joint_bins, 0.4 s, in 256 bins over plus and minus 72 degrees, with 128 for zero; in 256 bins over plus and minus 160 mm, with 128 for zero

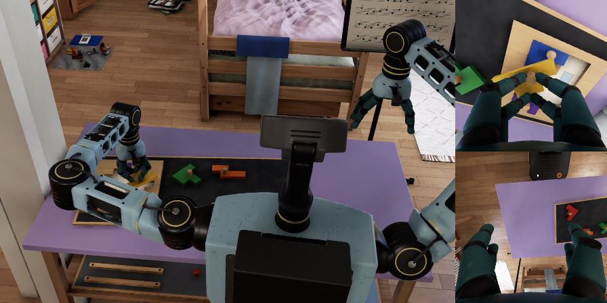R joints 156 40 -117 91 138 -109 -43, 383 -198 1174, 0 0 -100, 0 100 0, 112, tips 19 -66 131, 19 66 131, -19 66 131, -19 -66 131. L joints 109 82 -111 93 93 -87 -51, 441 473 853, 0 -1 -100, -47 88 -1, 10, tips 18 12 130, 19 -13 131, -19 -6 128, -19 5 128. Torso joints 588. Base. Camera -613 41 1860, 76 10 -64, 15 -99 1

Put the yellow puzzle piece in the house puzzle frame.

128 128 128 128 128 128 128 255 128 128 128 128 128 128 128 128 128 128 128 128 129 124 119 113 131 135 67 0 128 128 128 128 128 128 128 128 128 128 128 128 128 128 128 128
